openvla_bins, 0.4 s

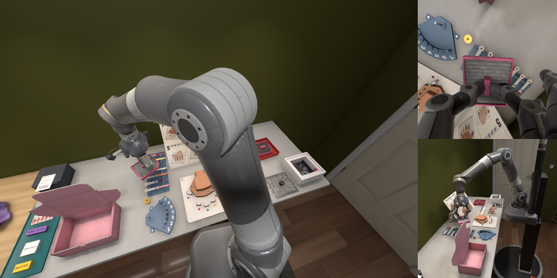R -290 106 686, -1 68 73, -75 -49 45, 6, tips 0 -16 175, 30 98 175, 0 13 177, -30 98 175. Base. Head -11 46. Camera 1602, 0 -69 -72

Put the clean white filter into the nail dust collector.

220 107 106 127 138 138 0 128 128 128 128 126 129 128 128 128 128 126 129 128 128 128 128 128
